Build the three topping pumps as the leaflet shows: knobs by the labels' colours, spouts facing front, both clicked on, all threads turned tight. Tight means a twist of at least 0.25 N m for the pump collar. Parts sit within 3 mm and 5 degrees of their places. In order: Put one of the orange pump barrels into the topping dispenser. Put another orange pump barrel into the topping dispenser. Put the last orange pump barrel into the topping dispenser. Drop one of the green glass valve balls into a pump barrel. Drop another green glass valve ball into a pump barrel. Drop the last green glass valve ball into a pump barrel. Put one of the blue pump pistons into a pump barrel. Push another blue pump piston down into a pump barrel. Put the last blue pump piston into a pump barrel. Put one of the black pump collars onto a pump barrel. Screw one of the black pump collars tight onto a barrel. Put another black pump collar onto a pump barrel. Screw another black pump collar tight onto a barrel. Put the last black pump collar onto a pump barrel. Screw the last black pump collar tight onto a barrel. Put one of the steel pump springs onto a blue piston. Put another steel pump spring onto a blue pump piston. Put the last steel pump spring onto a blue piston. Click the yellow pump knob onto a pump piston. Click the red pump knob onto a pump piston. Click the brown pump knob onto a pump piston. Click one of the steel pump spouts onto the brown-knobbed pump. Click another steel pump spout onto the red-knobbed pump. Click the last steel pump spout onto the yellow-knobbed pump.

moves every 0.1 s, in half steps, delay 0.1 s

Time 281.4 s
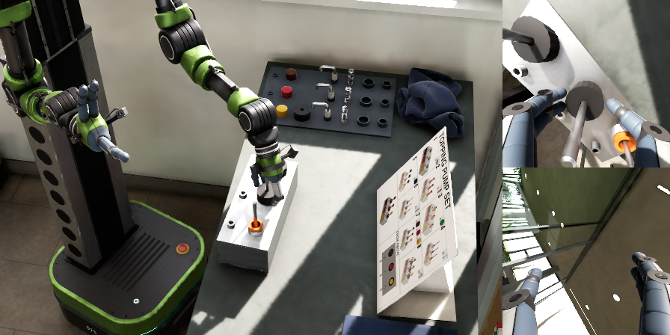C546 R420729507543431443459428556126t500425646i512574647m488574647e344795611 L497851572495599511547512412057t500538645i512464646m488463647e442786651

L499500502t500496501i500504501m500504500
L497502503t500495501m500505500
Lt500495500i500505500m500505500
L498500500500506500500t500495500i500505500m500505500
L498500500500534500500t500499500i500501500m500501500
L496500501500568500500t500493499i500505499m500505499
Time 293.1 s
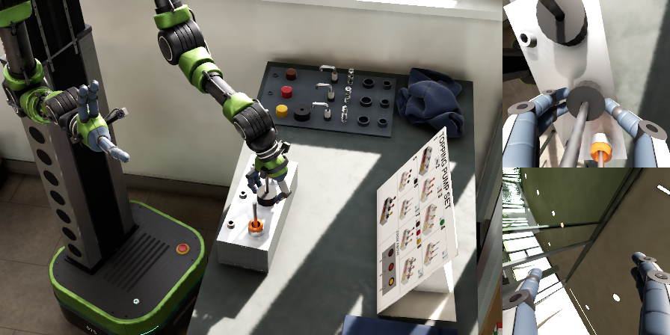C546 R420729506543431443459428556126t500425646i512574647m488574647e344795611 L497853572490599509576513436045t500532645i512469646m488470646e441785649

hold
hold
hold
hold
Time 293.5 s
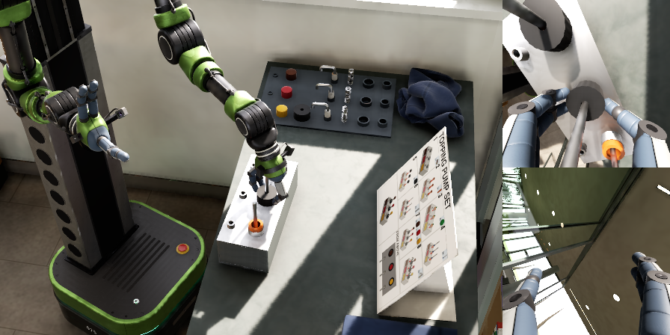C546 R420729507543431443459428556126t500425646i512574647m488574647e344795611 L497853572492599509566512426045t500532645i512469646m488469646e441786651

Lt500487497i500509498m500509498
L498496500t500496499i500503499m500503499
Lt500501500i500499500m500499500
L499496502500494500500t500502500i500499500m500498500
L500496502500466500500t500503500i500498500m500497500
L501498504500430500500t500504500i500497500m500496500
L501498504500394500500i500497500m500497500
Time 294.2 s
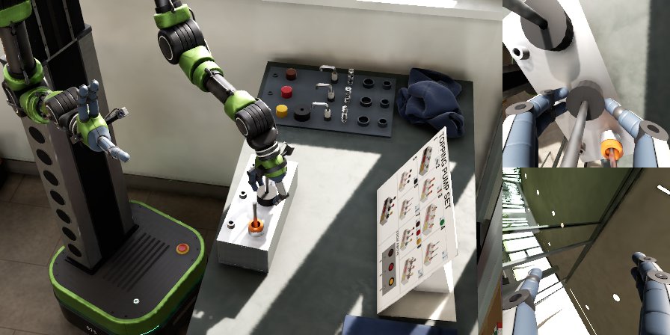C546 R420729507543431443459428556126t500425646i512574647m488574647e344795611 L497852572491599508569512429050t500534645i512466646m488467646e441786651

L499498504500370500500
L501498504500358498500m500498500
L501498504501350498500t500501500
L501498504501348498500
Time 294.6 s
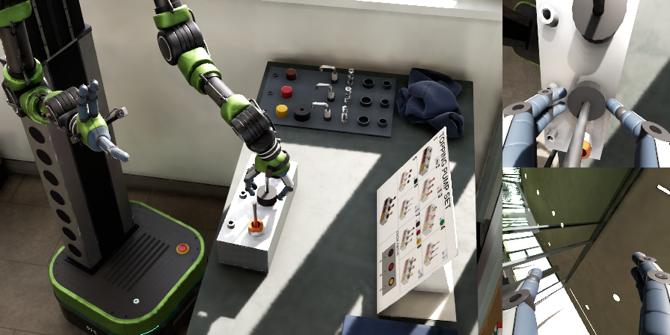C546 R420729507543431443459428556126t500425646i512574647m488574647e344795611 L497853572487599502598514484056t500537645i512463646m488464646e441784647

L499498504501348498500
L499498506501348498500
L499496506501348498500
L499496506502348500500
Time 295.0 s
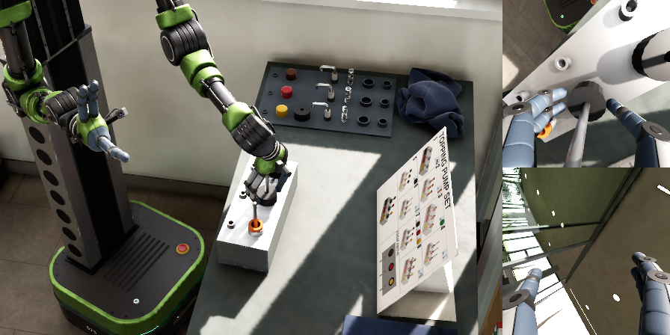C546 R420729506543431442459428556126t500425646i512574647m488574647e344795611 L497853572490599492578513561057t500538645i512463646m488463646e445778639

L497496505502348500500
L497496505502348500500
L495496505502348500500
L495496505500348502500
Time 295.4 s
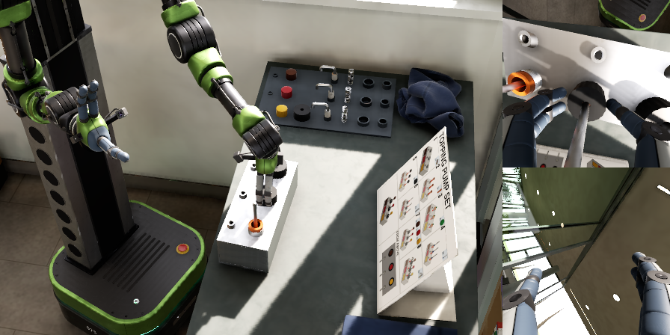C546 R420729506543431443459428556126t500425646i512574647m488574647e344795611 L497853572500599487506513599057t500538645i512463646m488463646e451771632

L497496503500350502500
L497498503500350502500
L496498501500348502500
L496498501500348502500
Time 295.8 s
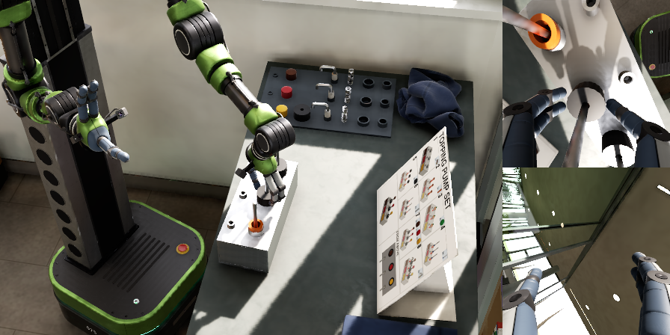C546 R420729506543431443459428556126t500425646i512574647m488574647e344795611 L496852572509599491431513572057t500538645i512463646m488463646e455768632

L496498501499348502500
L498498500499348502500
L496498501499348502500
L498498500499348502500
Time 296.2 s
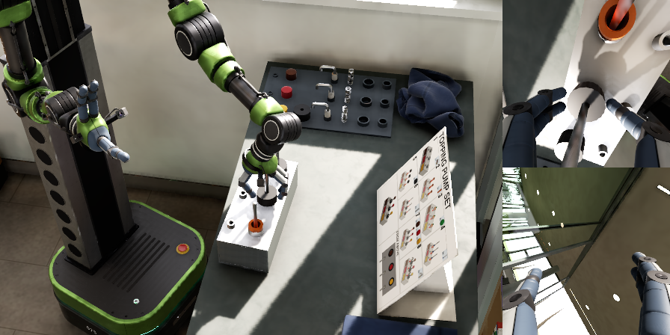C546 R420729507543431443459428556126t500425646i512574647m488574647e344795611 L496852572513599500401513497057t500538645i512463646m488463646e455773638

L498498500499348502500
L500498500498348500500
L500498500498348500500
L500498500498348500500
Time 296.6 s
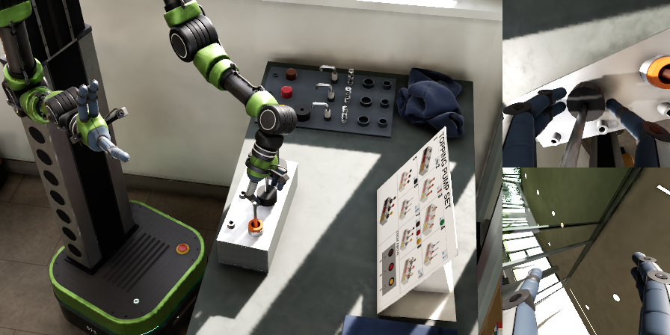C546 R420729507543431443459428556126t500425646i512574647m488574647e344795611 L497852572508599511444513418057t500538645i512463646m488463646e448782647

L500496500496350501500
L500496500496360499500
L500498498496378499500
L500498498498416499500
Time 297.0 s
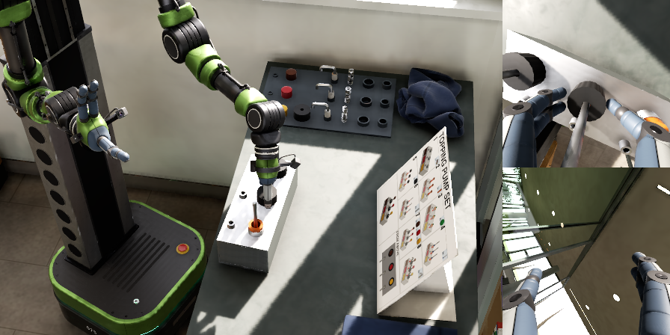C546 R420729507543431443459428556126t500425646i512574647m488574647e344795611 L497852572498599513512513402057t500538645i512463646m488463646e444785651

hold
hold
hold
hold
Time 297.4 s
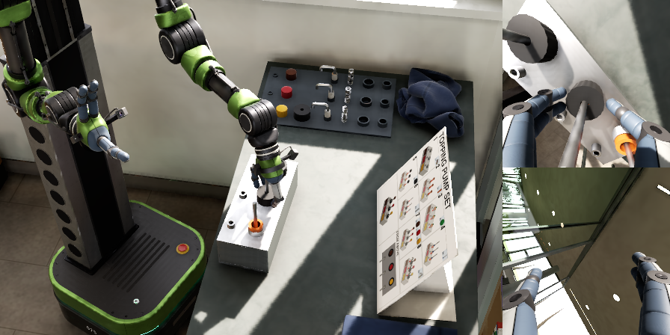C546 R420729507543431443459428556126t500425646i512574647m488574647e344795611 L497852572494599511546512412057t500538645i512463646m488463646e442786651

hold
L499500502t500496500i500504500m500504500
L499502502i500505500m500505500
Lt500495500i500505500
L499500502500506500500t500496500i500505500m500505500
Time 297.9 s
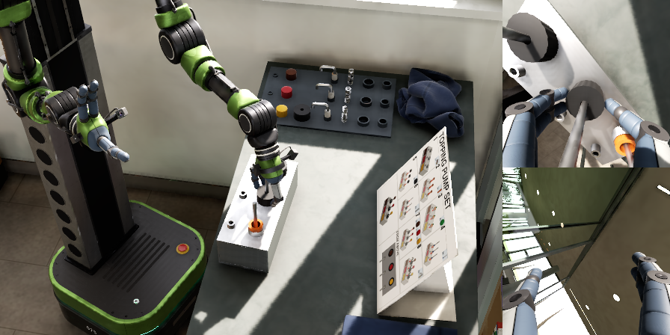C546 R420729507543431443459428556126t500425646i512574647m488574647e344795611 L497853572494599511546512412051t500535645i512466647m488466646e442786651

L498500500500534500500t500496500i500499500m500505500
L496500501500568500500t500498500i500503500m500502500
L496500501500604500500t500491499i500508499m500506499
L495500503500630500500t500485496i500514497m500511497
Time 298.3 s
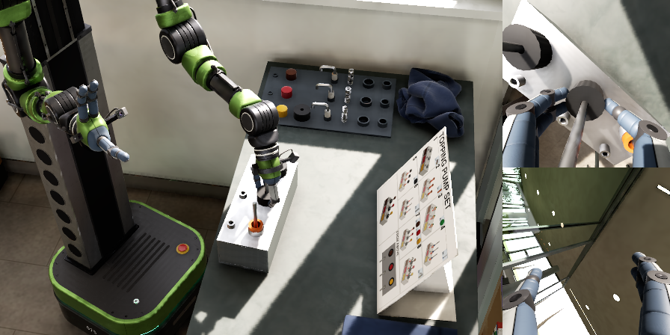C546 R420729507543431443459428556126t500425646i512574647m488574647e344795611 L497853572497599512527513405048t500533645i512467647m488468647e442785651

L497500503498644500500t500483496i500514497m500512498
L495500503498650500500t500482496i500514497m500513498
L497498503499652502500t500482496i500514497
L497498503499652502500m500513497
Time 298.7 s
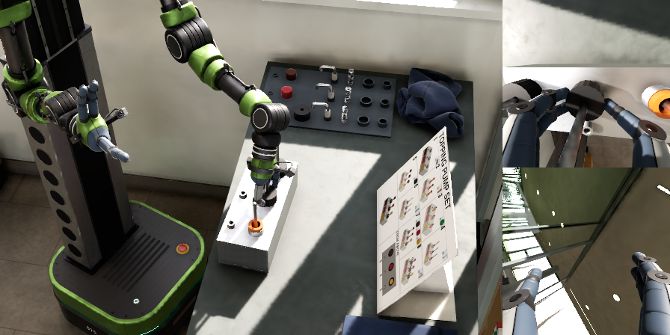C546 R420729506543431443459428556126t500425646i512574647m488574647e344795611 L496853572507599512453514413045t500532645i512469646m488469646e447783648

L497500505499652502500
L497500505499652502500
L497498505500654502500
L499498504500654502500
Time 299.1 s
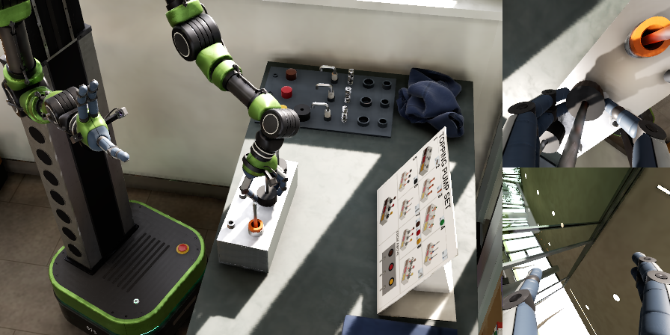C546 R420729507543431443458428556126t500425646i512574647m488574647e344795611 L496853572513599502404513476045t500532645i512469646m488469646e453777642

L499498504502652501500
L499498504502652500500
L499498504502652500500
L501498504502654500500
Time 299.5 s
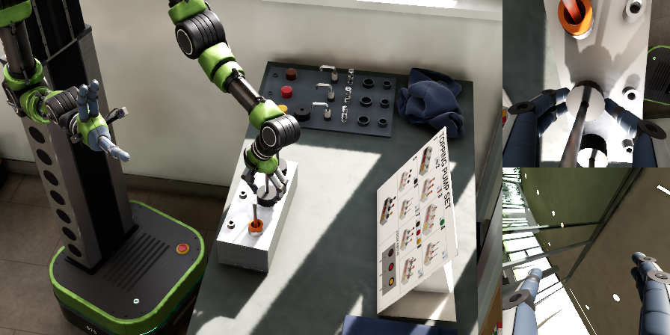C546 R420729507543431443459428556126t500425646i512574647m488574647e344795611 L496853573510599491424513563045t500532645i512469646m488469646e456768633

L501498504502654500500
L500498502503654497500
L500498502501652498500
L500498502501652498500
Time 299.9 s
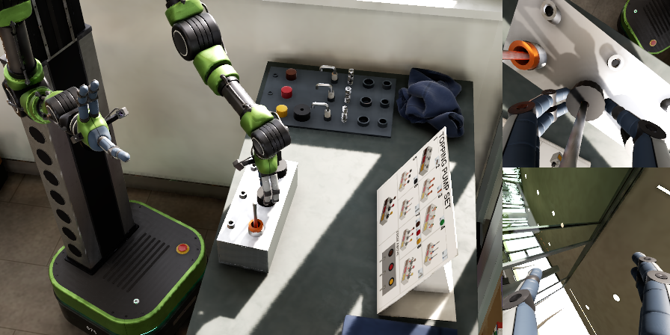C546 R420729507543431443459428556126t500425646i512574647m488574647e344795611 L497853573501599487486513598045t500532645i512469646m488469646e454769631

L502498501501654498500
L500500500501654496500
L500500500501654496500
L500498498501654496500
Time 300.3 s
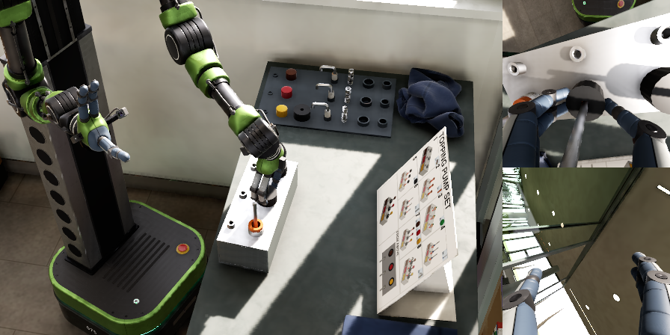C546 R420729507543431443459428556126t500425646i512574647m488574647e344795611 L497853572491599490563514577045t500532645i512469646m488470646e448775636

L500498498499654496500
L500498498499654496500
L498498499497654497500
L498498499497652497500
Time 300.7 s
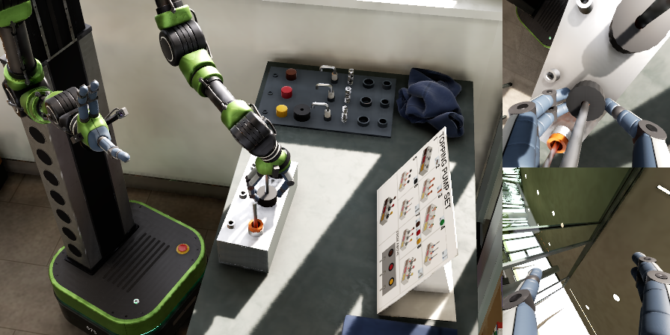C546 R420729507543431443459428556126t500425646i512574647m488574647e344795611 L497853572486599500599514505045t500532645i512469646m488470646e443782643

L498498499497642497500
L497500497497624497500
L499500496495586497500
L497500497496550499500
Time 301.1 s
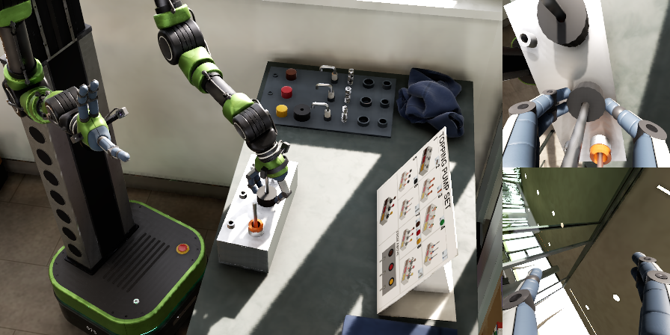C546 R420729507543431443459428556126t500425646i512574647m488574647e344795611 L497853572490599509577513437045t500533645i512470646m488470646e441785649

hold
Lt500482495m500511498
hold
hold
